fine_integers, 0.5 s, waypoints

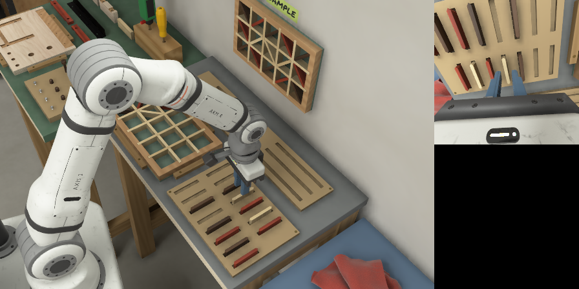R 507 80 50, -1 1 -100, -16 99 1, 20. Camera 196 -602 1049, 23 62 -75, 94 -34 0
50724,8034,5006,2520,-31269,-116,1985

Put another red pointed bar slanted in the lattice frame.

52160,4593,3481,4206,-31094,6,1985
